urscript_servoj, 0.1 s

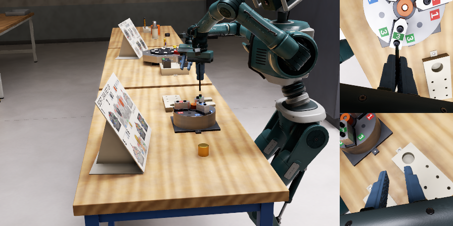R joints 103 91 -101 119 -66 60 -37, 402 -302 199, 31 55 -77, 86 -50 -1, 26. L joints 131 -8 -120 92 136 -62 137, 362 -89 199, -1 0 -100, 87 -50 -1, 6. Torso joints 373. Base. Camera 671 1836 692, -8 -94 -32, -100 9 -2
servoj([1.8027, 1.5945, -1.7556, 2.0815, -1.1501, 1.0471, -0.6514]) # right
rq_move(195) # right
servoj([2.2842, -0.1379, -2.0927, 1.6132, 2.3751, -1.0737, 2.3859]) # left
rq_move(242) # left
set_torso([0.373])
set_base([0.000, 0.000, 0.0000])

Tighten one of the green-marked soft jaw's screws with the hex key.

servoj([1.8030, 1.5952, -1.7553, 2.0828, -1.1506, 1.0472, -0.6506]) # right
servoj([2.2627, -0.1493, -2.1104, 1.6298, 2.3520, -1.0370, 2.4033]) # left
rq_move(255) # left
